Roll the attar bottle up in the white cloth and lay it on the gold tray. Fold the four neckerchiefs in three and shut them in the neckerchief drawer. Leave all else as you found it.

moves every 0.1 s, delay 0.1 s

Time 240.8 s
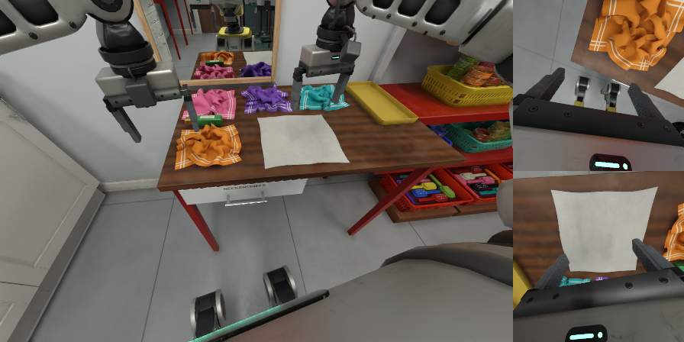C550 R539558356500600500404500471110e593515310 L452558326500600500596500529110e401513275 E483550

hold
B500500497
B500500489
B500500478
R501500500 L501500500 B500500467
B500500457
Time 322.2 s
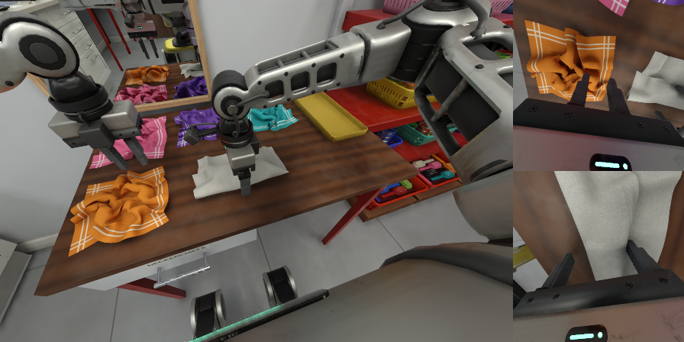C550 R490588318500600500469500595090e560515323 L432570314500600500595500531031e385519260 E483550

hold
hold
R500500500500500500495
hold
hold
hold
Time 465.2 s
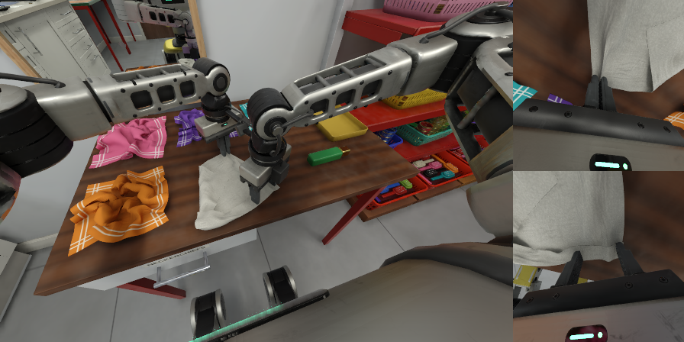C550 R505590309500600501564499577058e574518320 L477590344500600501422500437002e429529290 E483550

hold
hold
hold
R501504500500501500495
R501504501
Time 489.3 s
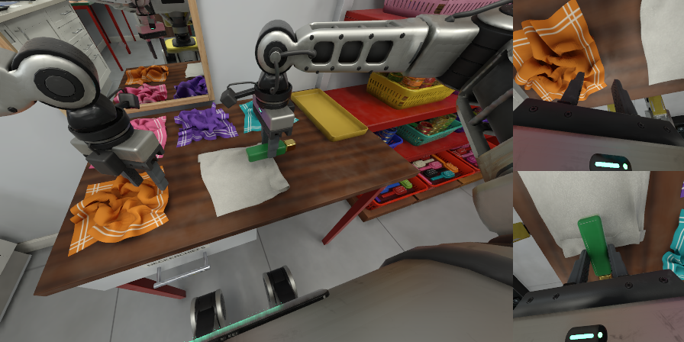C550 R506575329500600500468500595032e579517319 L444574302499600500599501486048e387511260 E483550

R466508491500500501497 L506504482500485499503e498496495
R471509492500500501497 L505504483500485499500
R479510495500500500497 L505503486500486500500
R487511497 L505503489500488500500
R493513498 L506503492500489500500
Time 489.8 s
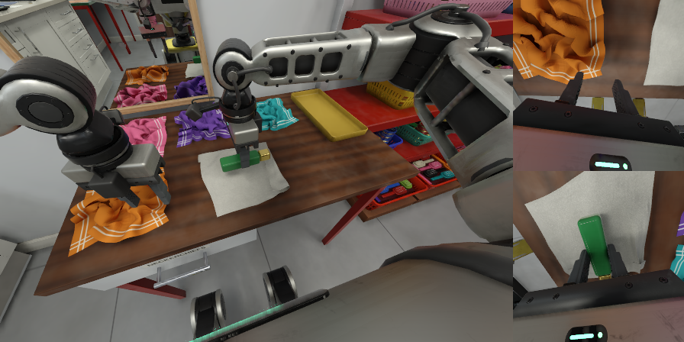C550 R490581326501600500468501595032e562520323 L448576293500600500599500515051e386510258 E483550

R496514499 L507503493500489500500
R497514500 L507503495500491500500
R498513499 L506502496500492500500
R499509499 L505501497499494500500
hold
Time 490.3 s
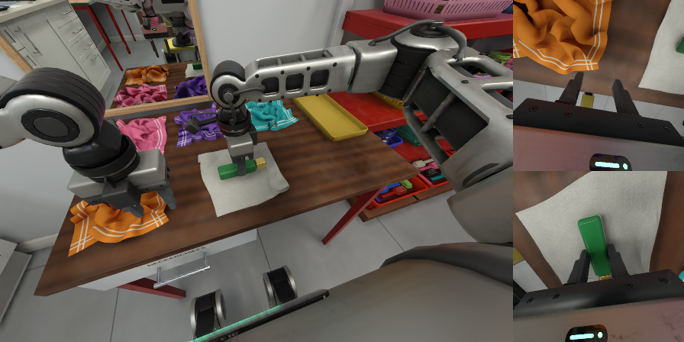C550 R489587325500600500468500595032e560523324 L451577291500600500595500531051e387510259 E483550

R500501500
R500500500500500500497
R500500500500500500497
R500499500500500500497
R500499500500500500497
R500499500500500500497
R500499500500500500497
R500500500500500500497
R500500500500500500497
R500500500500500500514
hold
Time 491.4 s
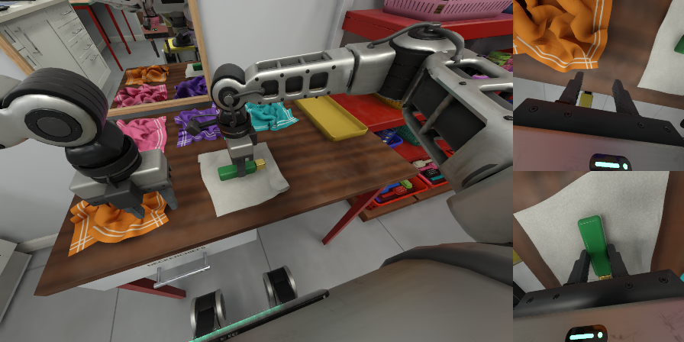C550 R489588325500600500468500595032e560524324 L451577290500600500595500532051e387510260 E483550

hold
hold
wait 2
R501489499500499500500 L501501500
R501478499 L502501500
R501475500500498500500 L503500500
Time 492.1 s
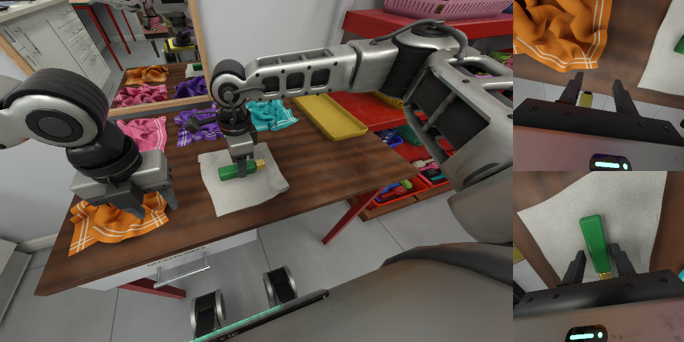C550 R489583325500600500468500595046e561521324 L451577290500600500595500532051e387510260 E483550

R502480500500497500500 L503500501
R503487500500496500500 L504501501
R506495499500494500500 L506501501
R509499498500491500500 L508501501
R511499498500489500500 L509501502
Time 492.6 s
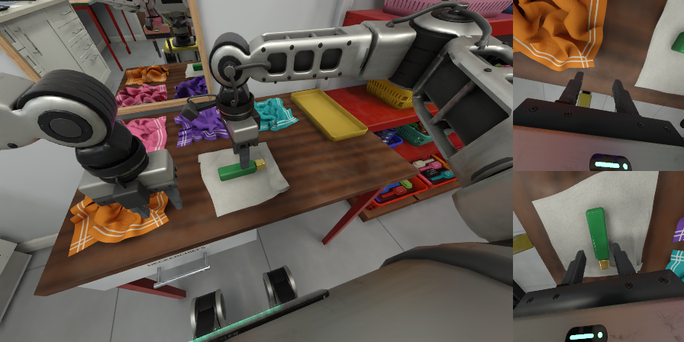C550 R491577324500600500458500591046e564519323 L454578291500600500595500532051e389510262 E483550

R513499497500487500500 L509502502
R515499496500485500500 L510502502
R517499495500484500500 L511502502
R518499495500482500500e518497495 L512502502
R519499495500481500500 L513502503
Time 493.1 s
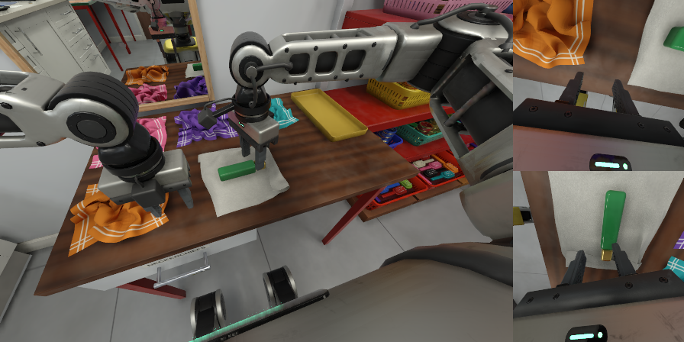C550 R500577322500600500434500575046e572519321 L460579292500600500595500531051e393510267 E483550

R519499494500481500500 L513502503
R518500494500481500500 L513502503e511497510
R517500494500480499500 L513502503
R516500495500480499500 L513503503
R514500495500481500500 L513503503
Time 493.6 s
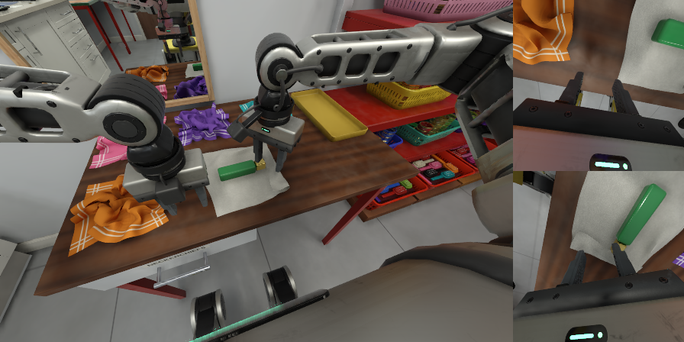C550 R508576320500600500413500550046e580519318 L466580294500600500595501532051e398509272 E483550

R511500495500483500500 L512503503
R509500494500483500500 L512503503
R507502495500483500500 L512504503
R505504495500483500503 L512505503
R504506495500482499500 L512506504
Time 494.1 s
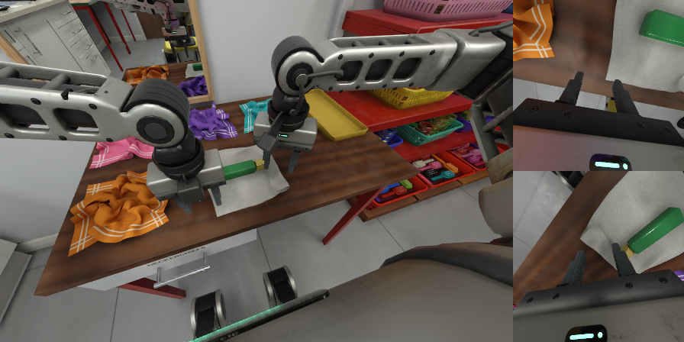C550 R513577317499600500402499520046e586520316 L473582295500600500595500532051e404511277 E483550

R505508495500482499500 L513506504
R505510495500482500500 L513507504
R504510495499483500500 L513507503
R503510496500484500500 L512507503
R503510497500485500503 L511506503
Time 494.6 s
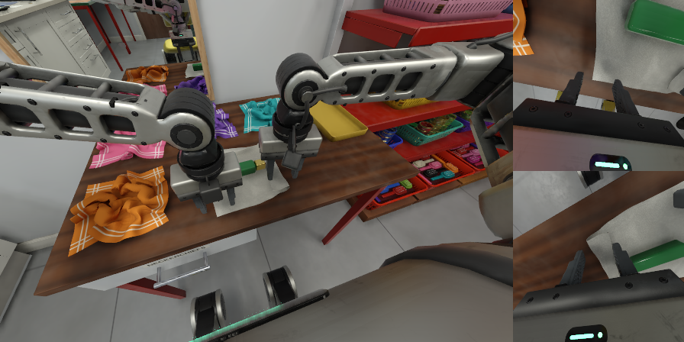C550 R516582314500600500401500484049e588524315 L480586297500600499595501532051e412513282 E483550

R503508497500487500500e501501499 L509505503
R502506497500489500500e502499499 L507504502
R501504498500494500500 L505503501
R500501499500498500500
R500499500
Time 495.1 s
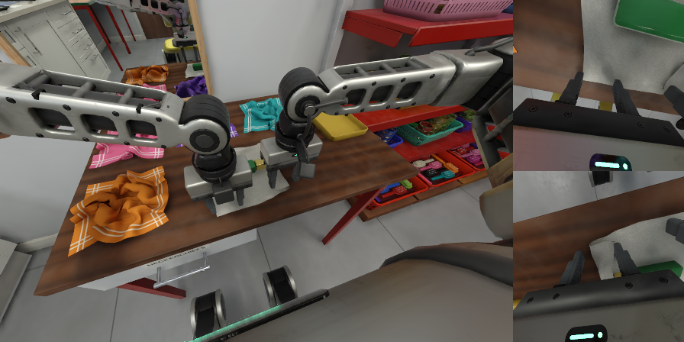C550 R517585313500600500405500469052e589524314 L483587298500600499595500531051e415514284 E483550

hold
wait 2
R500504500 L500502499
R499508499 L501505499
R499511498 L501507499
R500512498 L501507499
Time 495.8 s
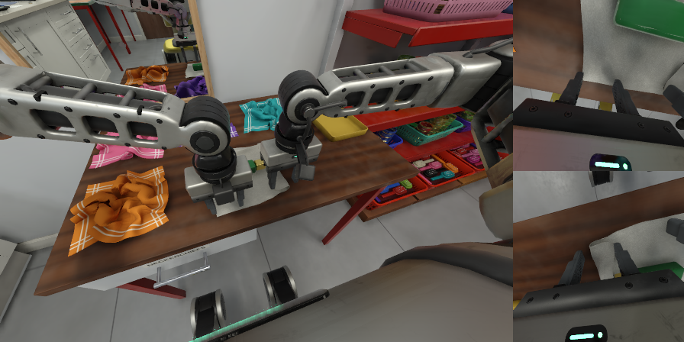C550 R517587313500600500405500469052e588525315 L484589298500600500595500532051e415515284 E483550

R500511498 L501506499e502499501
R499509498 L501505499
L500502499501500500497
R500503499 L500502499500500500496
R501503500
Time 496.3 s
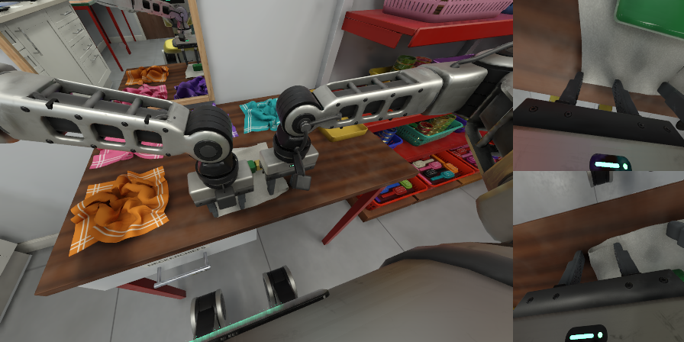C550 R516591312500600500405500469051e588527315 L484591297500600501595500532047e416515285 E483550

L500502500500500500503
hold
hold
hold
R501503500500500499496 L499502500499500500494
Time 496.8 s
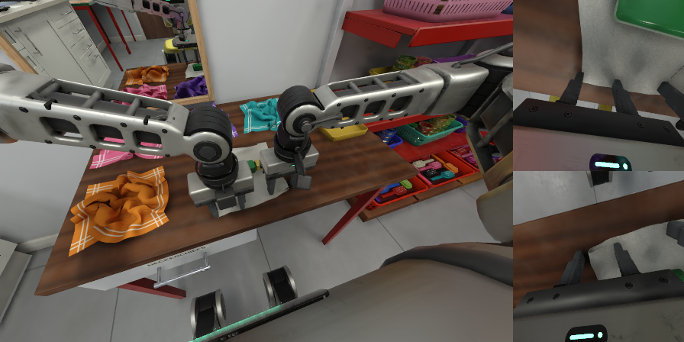C550 R516591312499600500405499469051e588527315 L484591297500600501595500532050e416515285 E483550

hold
hold
hold
R501503500500500499495 L500502500500500500496
hold
